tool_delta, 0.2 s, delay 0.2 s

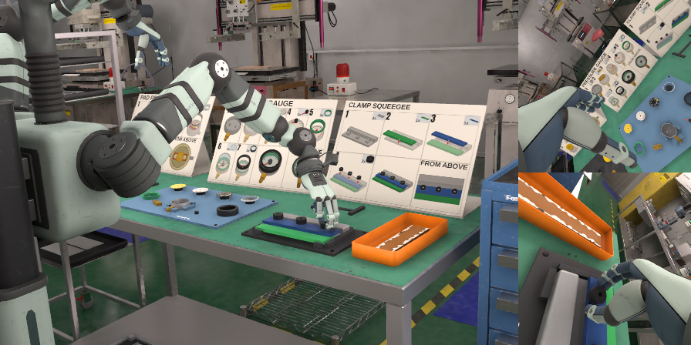R 128 450 1319, 0 100 0, 32 0 -95, 34, tips 13 16 104, 20 62 105, 6 63 105, -9 34 54. L -289 79 1608, 0 100 0, -64 0 -77, 81, tips 13 10 103, 18 -89 104, 3 -89 105, -11 -90 102. Base. Camera 1298, -1 24 97, 100 6 0

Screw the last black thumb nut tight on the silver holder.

R498499500500500392501t500500500i500500501m500500500r500500500 L500500500500500500500 B500500500
